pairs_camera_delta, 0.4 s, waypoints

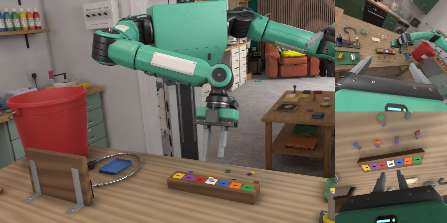R 126 112 894, -11 99 -7, 87 6 -49, 32. L 475 -181 970, -79 54 -29, -58 -49 66, 110. Camera 453, -9 -96 -25

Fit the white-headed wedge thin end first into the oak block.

R: position x=+1 y=-47 z=-4 rotation rx=-0.1 ry=-0.1 rz=+0.0 | L: position x=+0 y=+0 z=+0 rotation rx=+0.0 ry=+0.0 rz=-0.1
